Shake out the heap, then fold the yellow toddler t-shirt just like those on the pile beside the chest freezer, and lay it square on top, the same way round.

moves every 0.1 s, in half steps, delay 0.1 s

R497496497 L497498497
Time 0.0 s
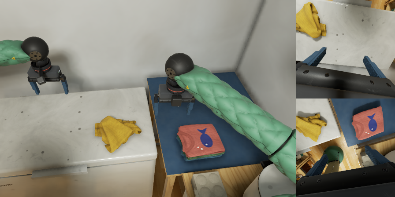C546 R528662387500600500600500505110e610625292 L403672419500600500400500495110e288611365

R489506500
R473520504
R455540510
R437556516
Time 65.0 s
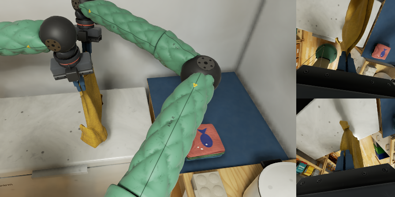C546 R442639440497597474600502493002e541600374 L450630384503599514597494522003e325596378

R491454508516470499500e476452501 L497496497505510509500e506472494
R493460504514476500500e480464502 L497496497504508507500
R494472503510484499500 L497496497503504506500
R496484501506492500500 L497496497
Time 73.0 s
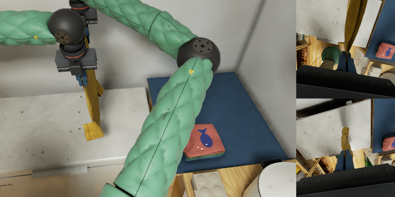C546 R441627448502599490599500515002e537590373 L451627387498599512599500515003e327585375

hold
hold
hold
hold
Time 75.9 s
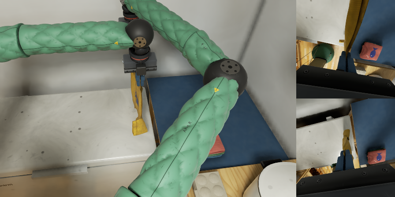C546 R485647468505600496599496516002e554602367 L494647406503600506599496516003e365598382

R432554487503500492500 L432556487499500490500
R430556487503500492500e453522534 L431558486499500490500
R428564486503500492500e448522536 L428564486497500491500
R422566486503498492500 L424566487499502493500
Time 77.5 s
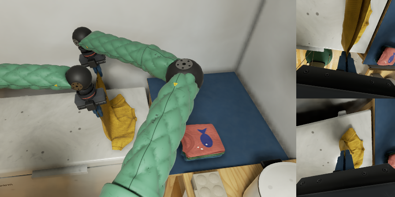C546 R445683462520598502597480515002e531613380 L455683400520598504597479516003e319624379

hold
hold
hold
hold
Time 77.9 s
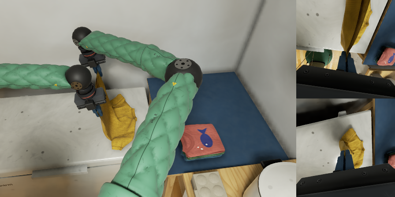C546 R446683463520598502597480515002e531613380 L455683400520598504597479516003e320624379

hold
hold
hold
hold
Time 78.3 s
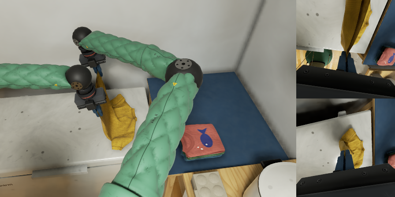C546 R446683463520598502597480515002e531613380 L455683400520598504597479516003e320624379

hold
Re483512508 Le504490501
Le506460500
Re481506510 Le507446499
Le510440499
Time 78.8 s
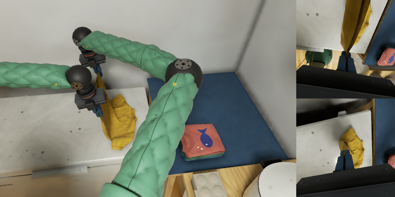C546 R446684462520598502597480515002e531613380 L455684400520598505597479516003e320615379

Le511440497
L499498496e517446497
Le518446496
Le520444495
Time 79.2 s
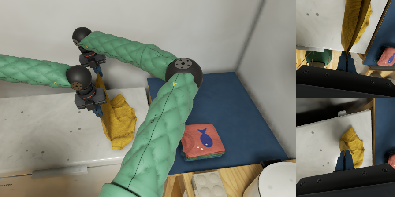C546 R446683462520598502597480515002e531612380 L455683400520598505597479516003e323600378

Le521446493
Le516466496
hold
hold
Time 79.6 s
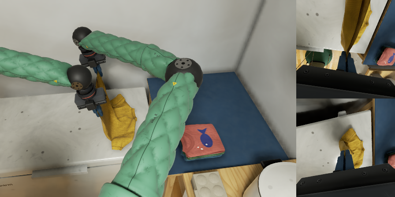C546 R446683462520598502597480515002e531612380 L455683400520598505597479516003e326590376

hold
hold
hold
hold
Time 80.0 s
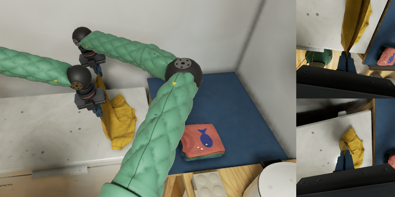C546 R446683463520598502597480515002e531612380 L455683400520598504597479516003e326590376

R477512494503498497500 L479512493500502497500
R455530491503498494500 L456530489499502496500
R434550489502500493500 L435548487499502493500
R425560489503500494500 L425560489
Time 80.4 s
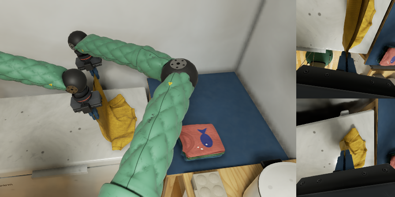C546 R438690461523597503596477515002e524615383 L448689399523597504596477515003e317594375

R420570486502500493500 L421570487502500493500e432552487
R421568487503500492500 L422570486502500490500e427552482
R421568484503500492500 L420570486502500490500
R420566486503500492500 L420568486500500492500
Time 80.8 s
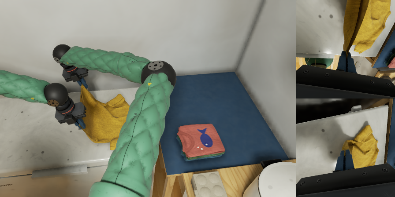C546 R421705459529596504595471515002e509622388 L430705396529596504595471514003e301604370

R420564486502500493500 L422562486502500493500
R422560486500500494500 L422560486501500496500e435550470
R430550487501498496500 L428552486501500496500e440540469
R437542489501498496500 L437544489501500496500e445538469
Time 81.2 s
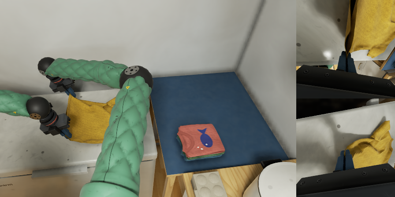C546 R405718456533594505593467515002e495629390 L415718393532594505593467514003e288611365

R449532491 L449532491e461528477
R463524491 L463524491
R482510495 L482510495
hold
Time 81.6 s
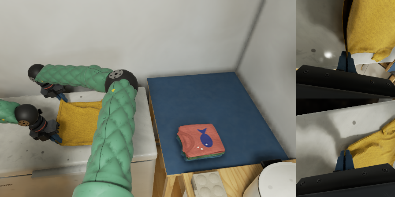C546 R395725454534594505593465515002e482634391 L404725392534594505593466514003e278616358

R503496497
hold
hold
L500498497
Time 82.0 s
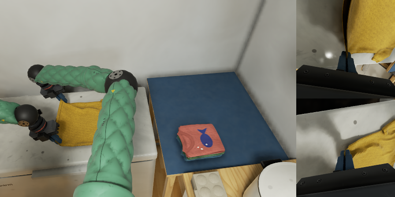C546 R395725454534594505593466515002e481634391 L404725392534594505593466514003e278616358

R503498497 L503498497
R506498497 L507498496
R507496496
hold
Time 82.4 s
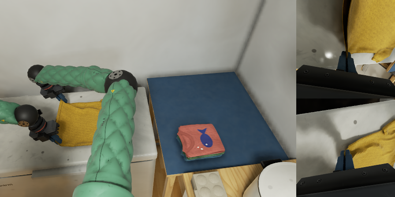C546 R395725454534594505593466515002e482634391 L405725392534594505593466514003e278616358

hold
hold
hold
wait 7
R492512497501502496500 L492514497500500494500
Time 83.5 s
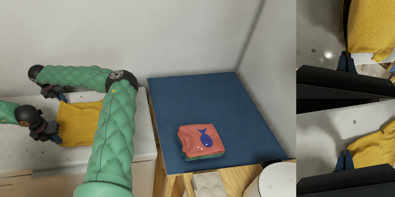C546 R395725454534594505593466515002e482634391 L405725392534594505593466514003e278616358

R480528497502502493500 L482530495500500492500
R476534495502500490500 L477534494502500490500
R483526497502500490500 L483526494503500492500
R493512496 L493514496
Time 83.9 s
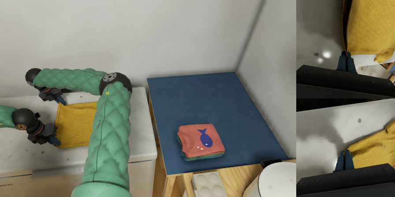C546 R391731454539592506591460514002e473638390 L401731391539592506591460514003e272623354

R503500497501500499500
L506496497500500500500
hold
hold
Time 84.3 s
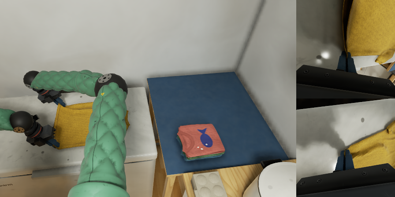C546 R391732454541591506590459514002e473638390 L400732391540591506590459514003e272623354

R494496497500500500523 L497498497499500499523
R490494496500500500528 L493496496499500499528
R492492494e477514497 L493492496e499496499
R493488496e477510497 L493488496
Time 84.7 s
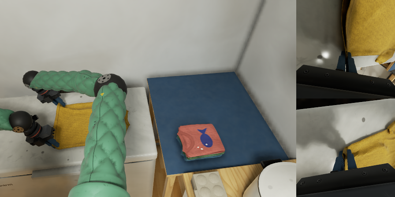C546 R389732453540591506590459514030e472638390 L399732391541591506590459514026e271623353

R493482496e473504498 L493484496
R490476496500500503510 L490478496500500503510
R487462496500500508500 L486464494500500508500
R486448497498500516510 L487448496498500516510
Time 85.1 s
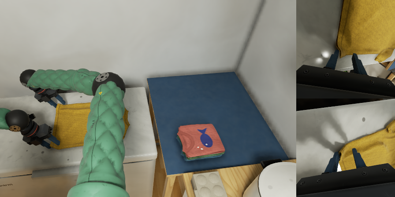C546 R387728453539592506591460514040e472635391 L397728390539592506591460514041e269619351

R490434496497500523500 L493432496497500523500
R499430496497500525500 L499430496497500525500e534438520
R504452499498500516500 L501454499497500517500
hold
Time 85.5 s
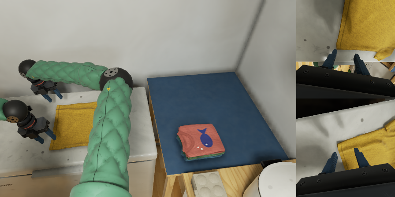C546 R385715453524597504596475514050e481630391 L395715390525597504596474515051e273606353

R497498497
hold
hold
hold
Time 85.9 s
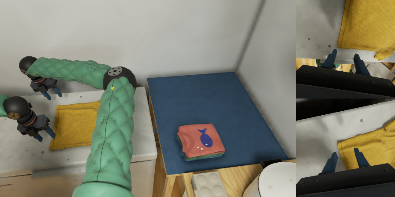C546 R384714453524597504596476515050e480631391 L394715390524597503596475515051e273607353

L507496496
R507496496 L510496496
R506498497
hold
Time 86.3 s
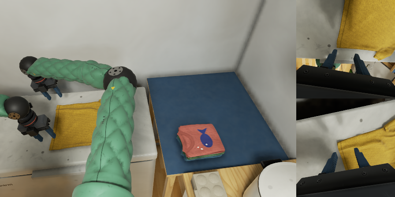C546 R385714453524597504596476515050e481630391 L395714390524597503596476515051e274606354

hold
hold
R517490497500506503519 L503492497501508501509
R537482498501514504500 L504486499503516503500
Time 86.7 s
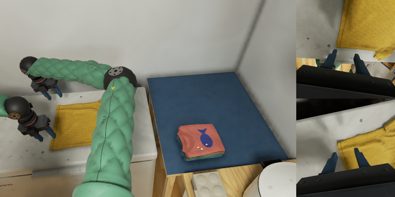C546 R385714453524597504596476514050e483630391 L395714390524597503596476515051e274606354

R558476500503524503500 L506480497503524503500
R567472497503532503500 L506478497504530504500
R572470497503534506500 L504478499504534504500e514490509
R574468499503534506500 L504478501503534506500
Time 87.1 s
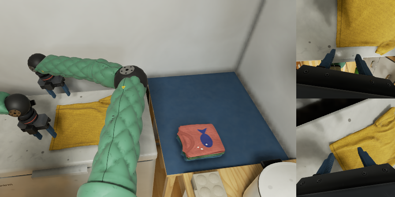C546 R398710453522598501597478495069e496628390 L396711390522598501597478495060e275603354

R575468500504534504500 L503476503503534506500
R572470497504534504500 L503476503504534504500
R572470497503534506500 L503476506504534504500
R572470497503534506500 L504478507504534504500
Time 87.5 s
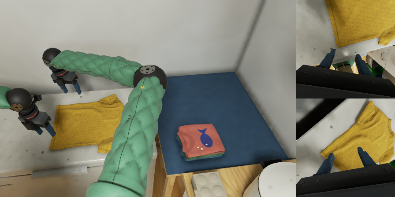C546 R414704453518598499594483469069e512625387 L396706391518598498593482469060e277600355

R574470496504534504500 L505478511504534504500
R575470494504534504500 L504478513503534506500e521492513
R574470496503534506500 L504476516503534506500
R575470494503534506500 L503476517504534504500
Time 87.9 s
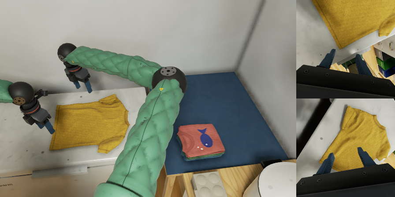C546 R430698453513599498583488445069e528623382 L397702394514599496583486445060e280597357

R572470494501534504500 L504476521504532504500
R569470494503534503500 L501476524506532506500
R572468494504534504500e549494475 L501476527506534506500
R571470493503532506500e546492475 L501478530504534504500
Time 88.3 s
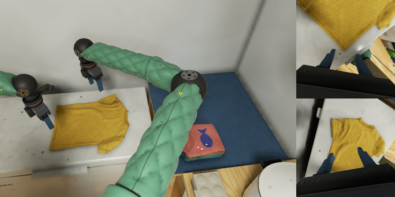C546 R445692452509600497566492426069e542621376 L397697400510599497567491426060e283595358

R574470493503534506500 L501476533504534504500
R568470493504534504500 L501476535503534506500
R544468491504534504500 L502476540503534506500
R517468489503534503500 L501478544504534504500e528500518
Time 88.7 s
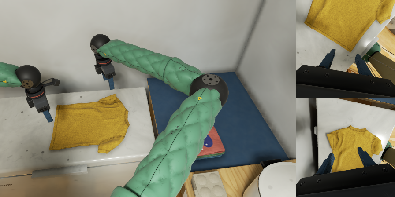C546 R460686452504600498545497411069e554619369 L397692408505600497545495411060e286594360

R500470489503534503500 L498478547504534504500e528500518
R495472489503532506500 L495478547504532504500e528504518
R496476490501526504500 L496480542504526504500
R499480490501518501500 L498484530503518503500
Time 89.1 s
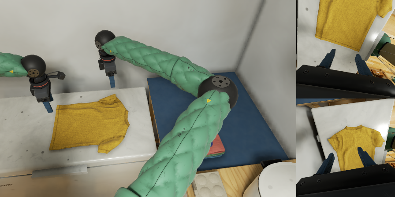C546 R461680450501600500524499403069e557617367 L397689417501600498524498403060e290592362

R499486493501510501500 L500490514503510500500
hold
hold
L499498499500500500500
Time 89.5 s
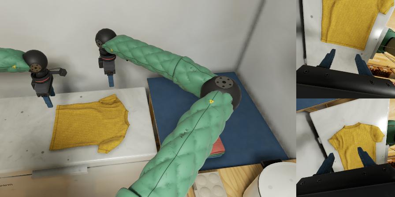C546 R461678449500600500516500401069e558617366 L397687421500600500516500401060e291592363

L499498499
hold
hold
R496496499 L496496496
R493496498 L492496497
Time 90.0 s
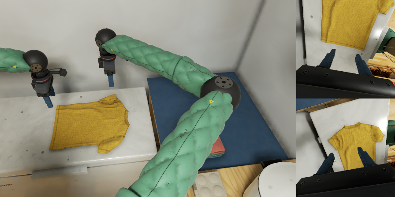C546 R461678449500600500516500401069e558617366 L397687421500600500516500401060e291592363

R492496497
L494498497
hold
hold
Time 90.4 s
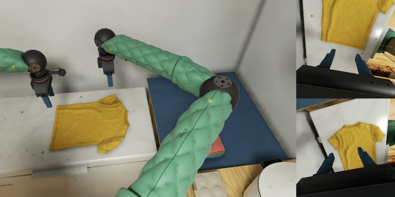C546 R460678449500600500516500401069e557617366 L396687421500600500516500401060e290592362

R497500500501500499468 L499498501500500500481
R496512507 L495510515
R493526518500498500500 L491524534
R490546530 L483540555
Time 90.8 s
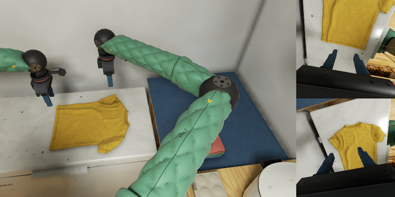C546 R460680450500600501516501401055e556618368 L396689424500600500516500401041e291595364

R487560538500496500500 L479550570e528546526
R488564537 L479554570e531546526
R488564534501496499500 L482552565
R490564530501496499500 L483554558
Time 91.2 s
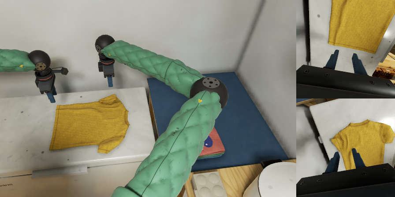C546 R458694459500600500519500402037e549625372 L392700439500600499516499401041e296603368

R490562527 L485552553
R491562525501498501500 L486554549
R493562521 L488552542
R493564518501498499500 L489554535
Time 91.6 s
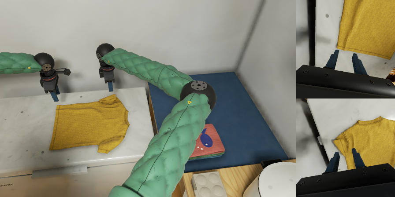C546 R456709465500600500521500402037e543632375 L389713451500600499516499401041e301612371

R494562514501498499500e457538519 L491554528
R494546508e464532515 L494540517503502500500
R499536501e470530512 L496530507
R500542497e472532511 L497536500
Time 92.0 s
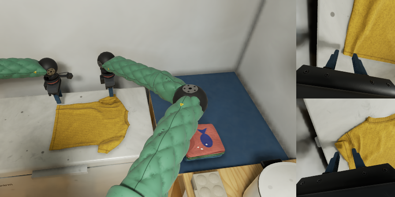C546 R455722468500600500522500402037e539638376 L387724457500600500515500401041e303618373

R500550497 L500550497
R499546499 L500548497
R499532499 L499532499e525530512
R497518497e476520509 L499520499
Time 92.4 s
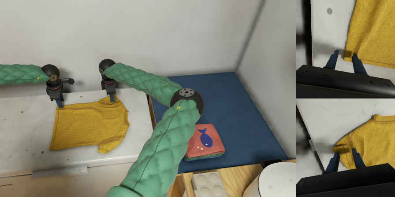C546 R455732469500600500522500402037e538643377 L387734457500600500515500401041e306624374

R497508497500498500500e474516508 L500508497
R499498499e476510509 Le518526505
Re477516508
hold
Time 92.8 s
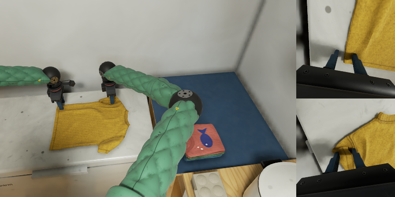C546 R455734468500600500522500403037e537643377 L387735457500600500515500401040e306624375

hold
hold
hold
R499496499500500500495 L499502496500498500493
R499496499500502500490 L500502492500498500485
